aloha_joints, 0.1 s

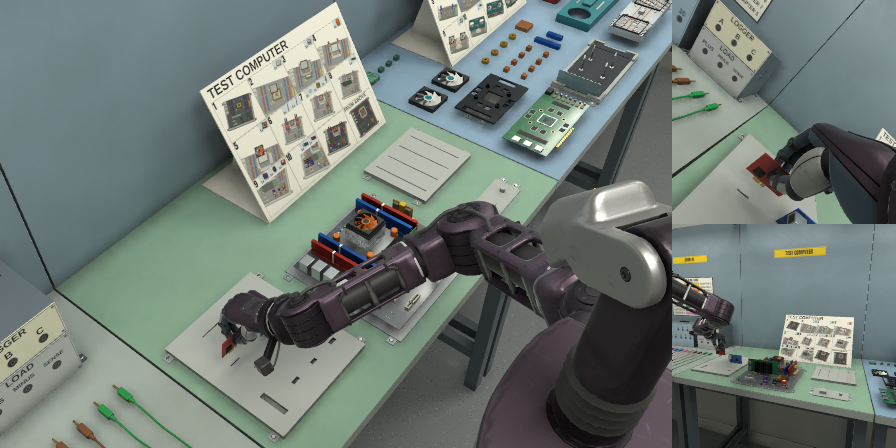R joints 57 35 -88 94 6 -60 86, 576 -92 81, 28 0 -96, 96 0 28, 5, tips 13 30 105, 20 48 105, 6 48 105, -8 34 50, -17 33 45. Torso joints 797. Base. Camera 43 357 1043, 41 -56 -72, -80 -60 0
[0.996, 0.607, -1.539, 1.648, 0.097, -1.042, 1.493, 0.06, 0.013, 0.030, 0.105, 0.020, 0.048, 0.105, 0.006, 0.048, 0.105, -0.008, 0.034, 0.050, -0.017, 0.033, 0.045, 0.797, 0.000, 0.000, 0.000]

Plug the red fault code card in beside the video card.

[1.072, 0.739, -1.534, 1.838, 0.188, -1.107, 1.456, 0.00, 0.014, 0.042, 0.100, 0.019, 0.042, 0.103, 0.005, 0.042, 0.103, -0.008, 0.035, 0.048, -0.017, 0.033, 0.044, 0.796, 0.000, 0.000, 0.000]
